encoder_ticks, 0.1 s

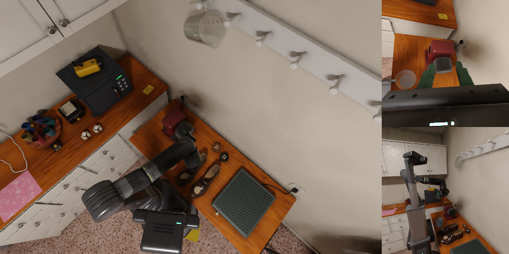R joints 97 -1 100 49 69 63, 134 -355 467, 67 -34 -66, -5 -91 42, 42. Torso joints 540. Camera -160 -112 1450, 27 -30 -92, -73 -69 1
3148,2042,3185,2610,2828,2761,42,540

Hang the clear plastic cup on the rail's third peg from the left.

3123,2084,3224,2559,2814,2669,42,540
